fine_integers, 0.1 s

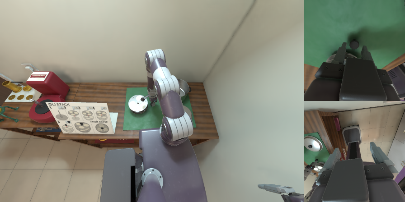R 335 -95 434, 0 0 -100, 0 -100 0, 94. L -10 531 68, 0 1 -100, 27 -96 -1, 49. Base. Head 85 60. Camera -55 69 917, 4 49 -87, 100 -9 0
33542,-9466,43429,31402,1,-8,9400,-989,53118,6778,-31060,-4242,9,4868,0,0,0,14820,10551

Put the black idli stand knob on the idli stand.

33563,-9473,43424,31413,0,-12,9400,-1009,53104,6622,-31090,-4043,-4,4868,17,12,-4,14816,10548
